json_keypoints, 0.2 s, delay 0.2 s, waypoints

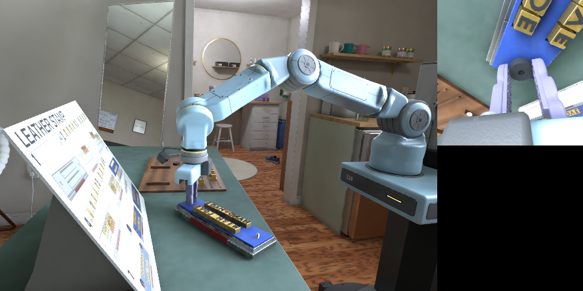R 740 64 41, -1 -1 -100, 43 90 -1, 24. Base. Camera 842 710 312, -24 -95 -21, -97 24 4
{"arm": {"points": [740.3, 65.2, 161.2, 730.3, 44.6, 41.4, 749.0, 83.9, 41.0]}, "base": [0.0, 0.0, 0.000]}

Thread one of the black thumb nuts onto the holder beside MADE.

{"arm": {"points": [734.5, 72.1, 160.1, 723.8, 67.9, 40.2, 743.6, 73.9, 40.0]}, "base": [0.0, -0.6, 0.000]}
